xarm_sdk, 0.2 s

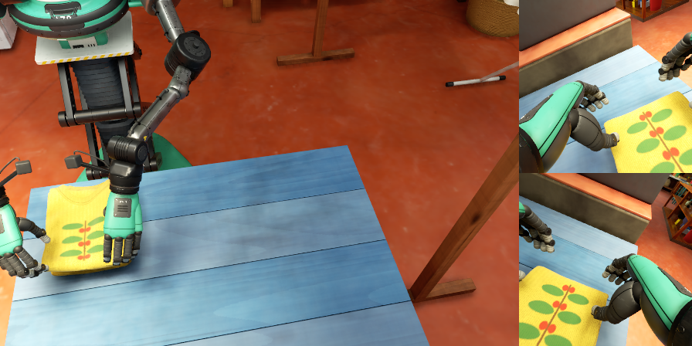R 699 -69 133, 1 34 -94, 100 -1 1, 56, tips 15 11 124, 21 82 126, 4 82 125, -12 82 122, -28 85 110. L 703 76 134, 1 -32 -95, -100 1 -1, 56, tips 15 -12 124, 21 -82 125, 4 -82 125, -13 -83 122, -28 -85 109. Base. Camera 1220 302 988, -60 12 -79, 19 98 1
right.set_servo_cartesian([698.6, -68.6, 133.4, 179.4, -20.0, 89.5])
right.set_gripper_position(492)
right.move_thumb(15.0, 11.4, 124.4)
right.move_index(20.8, 81.8, 125.5)
right.move_middle(3.6, 82.0, 125.4)
right.move_ring(-12.5, 82.3, 121.9)
right.move_little(-27.7, 84.9, 109.5)
left.set_servo_cartesian([703.3, 76.1, 134.2, -179.3, -18.6, -90.8])
left.set_gripper_position(494)
left.move_thumb(14.6, -11.6, 124.2)
left.move_index(21.3, -82.3, 125.2)
left.move_middle(4.0, -82.3, 125.1)
left.move_ring(-12.7, -82.8, 121.7)
left.move_little(-27.8, -84.9, 109.4)
base.move(0.0, 0.0, 0.0)

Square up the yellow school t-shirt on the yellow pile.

right.set_servo_cartesian([692.5, -68.2, 142.9, 176.7, -20.0, 90.4])
right.set_gripper_position(495)
right.move_thumb(14.8, 11.0, 124.4)
right.move_index(20.8, 82.1, 125.5)
right.move_middle(3.6, 82.1, 125.3)
right.move_ring(-12.5, 82.5, 121.9)
right.move_little(-27.6, 84.9, 109.5)
left.set_servo_cartesian([696.0, 75.6, 142.8, -176.8, -19.0, -91.6])
left.set_gripper_position(497)
left.move_thumb(14.7, -11.3, 124.2)
left.move_index(21.2, -82.5, 125.2)
left.move_middle(4.1, -82.5, 125.1)
left.move_ring(-12.6, -83.0, 121.7)
left.move_little(-27.7, -84.3, 109.4)
